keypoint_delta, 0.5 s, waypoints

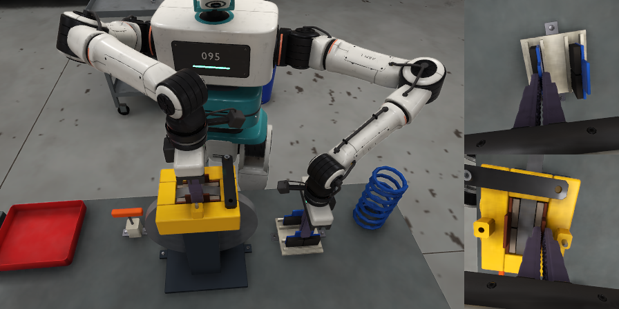R -74 542 393, 1 100 0, 8 0 -100, 4. L 201 780 443, 0 100 1, -7 -1 100, 4. Base. Camera 1641, 0 73 69, 100 0 0

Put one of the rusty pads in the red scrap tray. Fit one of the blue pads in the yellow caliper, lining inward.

R471420500498500496498500504 L500400501506500493494500503 B500500500
